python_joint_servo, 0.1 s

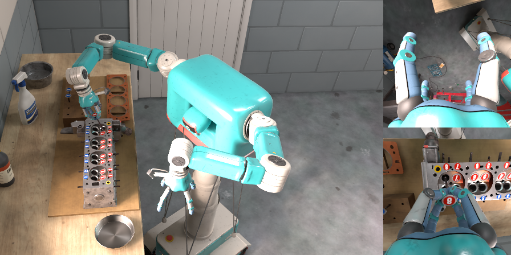R joints 60 78 -48 106 111 -96 32, 394 -334 202, -19 24 -95, 97 21 -14, 1, tips 0 -5 121, 6 0 123, 0 10 123, -6 0 122. L joints 99 68 -74 96 -70 98 -39, 460 277 311, 0 0 -100, 0 -100 0, 126, tips 0 73 123, 73 0 123, 0 -73 123, -73 0 123. Torso joints 492. Base. Camera 1070 911 1441, -52 -52 -68, -75 66 8
right.servo_j([1.052, 1.365, -0.839, 1.844, 1.940, -1.669, 0.551])
right.gripper.move(0.001)
right.move_thumb(0.000, -0.005, 0.121)
right.move_index(0.006, 0.000, 0.123)
right.move_middle(0.000, 0.010, 0.123)
right.move_ring(-0.006, 0.000, 0.122)
left.servo_j([1.721, 1.194, -1.295, 1.683, -1.229, 1.713, -0.687])
left.gripper.move(0.126)
left.move_thumb(0.000, 0.073, 0.123)
left.move_index(0.073, 0.000, 0.123)
left.move_middle(0.000, -0.073, 0.123)
left.move_ring(-0.073, 0.000, 0.123)
torso.move(0.492)
base.move(0.000, 0.000, 0.000)

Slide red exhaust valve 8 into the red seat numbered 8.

right.servo_j([0.993, 1.362, -0.853, 1.891, 1.899, -1.605, 0.560])
right.gripper.move(0.000)
right.move_thumb(0.000, 0.007, 0.113)
right.move_index(-0.017, 0.001, 0.105)
right.move_middle(0.001, -0.013, 0.107)
right.move_ring(0.016, 0.000, 0.106)
